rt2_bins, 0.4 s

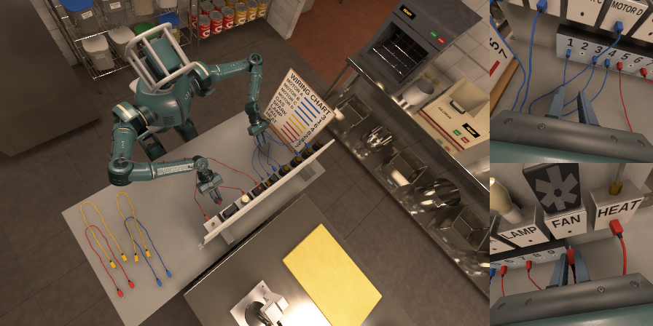R 579 -154 169, 73 -9 -68, -13 -99 -1, 13. L 513 267 128, 73 -10 -68, -13 -99 0, 24. Base. Camera 721 -419 1267, -15 41 -90, 71 68 19

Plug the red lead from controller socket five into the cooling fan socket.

0 143 121 135 128 128 128 255 128 128 128 128 128 128 200 128 128 128
